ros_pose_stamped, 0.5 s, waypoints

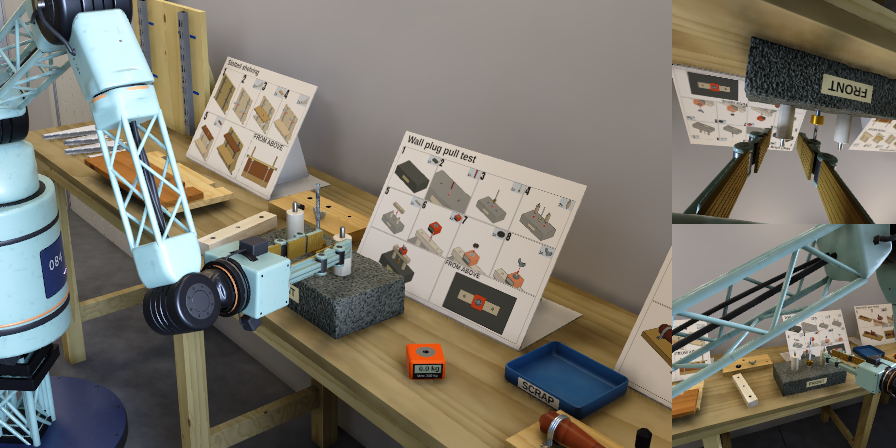R 774 -332 143, 56 82 -8, -83 56 0, 52. Base. Camera 877 -1684 766, -6 92 -39, 100 7 1
pose: {position: {x: 0.7743, y: -0.3321, z: 0.1434}, orientation: {x: -0.343, y: 0.650, z: 0.317, w: 0.599}}
gripper: {position: 0.0522}
base: {forward: 0.0000, left: 0.0000, turn_left: 0.000}

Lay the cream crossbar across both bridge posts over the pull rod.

pose: {position: {x: 0.7228, y: -0.3001, z: 0.2011}, orientation: {x: -0.391, y: 0.735, z: 0.259, w: 0.489}}
gripper: {position: 0.0682}
base: {forward: -0.0002, left: 0.0000, turn_left: 0.000}
